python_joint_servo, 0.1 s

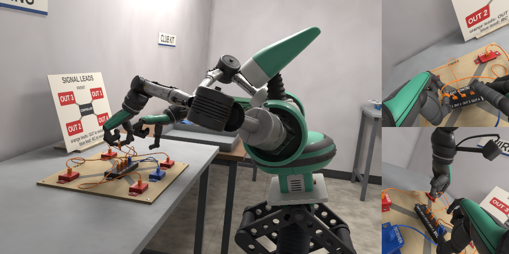R joints 140 16 -119 112 -137 35 -76, 520 142 96, 25 33 -91, 78 49 39, 37, tips 15 11 114, 15 83 114, 6 44 74, -10 40 66, -21 39 59. L joints 139 60 -114 108 86 -72 63, 557 237 101, -13 -13 -98, -96 -22 15, 0, tips 18 -36 106, 19 -55 108, 7 -45 62, -10 -43 56, -22 -42 51. Torso joints 158. Base. Camera 39 1367 419, 24 -95 -19, -96 -26 8
right.servo_j([2.443, 0.277, -2.083, 1.950, -2.392, 0.612, -1.329])
right.gripper.move(0.037)
right.move_thumb(0.015, 0.011, 0.114)
right.move_index(0.015, 0.083, 0.114)
right.move_middle(0.006, 0.044, 0.074)
right.move_ring(-0.010, 0.040, 0.066)
right.move_little(-0.021, 0.039, 0.059)
left.servo_j([2.420, 1.053, -1.998, 1.884, 1.499, -1.262, 1.095])
left.gripper.move(0.000)
left.move_thumb(0.018, -0.036, 0.106)
left.move_index(0.019, -0.055, 0.108)
left.move_middle(0.007, -0.045, 0.062)
left.move_ring(-0.010, -0.043, 0.056)
left.move_little(-0.022, -0.042, 0.051)
torso.move(0.158)
base.move(0.000, 0.000, 0.000)

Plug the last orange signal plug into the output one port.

right.servo_j([2.445, 0.203, -2.112, 1.878, -2.381, 0.522, -1.435])
right.gripper.move(0.038)
right.move_thumb(0.015, 0.010, 0.114)
right.move_ring(-0.010, 0.041, 0.066)
left.servo_j([2.407, 1.134, -2.013, 1.937, 1.397, -1.193, 0.970])
left.move_thumb(0.021, -0.058, 0.092)
left.move_index(0.024, -0.034, 0.091)
left.move_ring(-0.010, -0.044, 0.055)
left.move_little(-0.021, -0.041, 0.051)
